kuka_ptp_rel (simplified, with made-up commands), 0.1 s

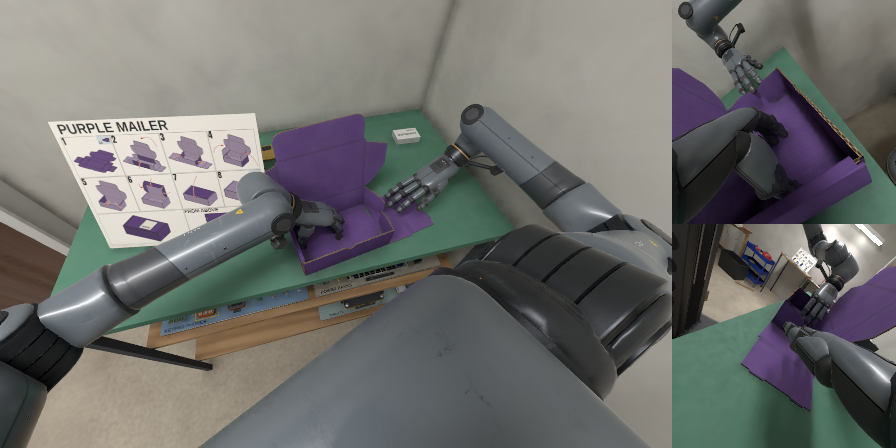R joints -23 62 24 96 109 -93 -88, 339 -496 20, 1 11 -99, 20 97 11, 28, tips 58 103 74, 33 142 97, 6 153 101, -22 144 97. L joints 63 19 -75 98 74 -53 -16, 404 -200 19, 0 0 -100, 21 98 0, 72, tips 17 -2 124, 28 -91 125, 6 -90 124, -17 -92 121. Torso joints 665. Base. Head -35 55. Camera 109 -42 559, 47 -33 -82, -57 -82 0

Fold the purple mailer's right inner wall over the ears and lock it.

R: PTP_REL {A1 0.09, A2 0.01, A3 -0.06, A4 -0.16, A5 0.01, A6 -0.05, A7 -0.09}
L: PTP_REL {A1 0.02, A2 -0.12, A3 -0.03, A4 -0.13, A5 -0.01, A6 0.00, A7 0.01}
L: GRIP(72.5)
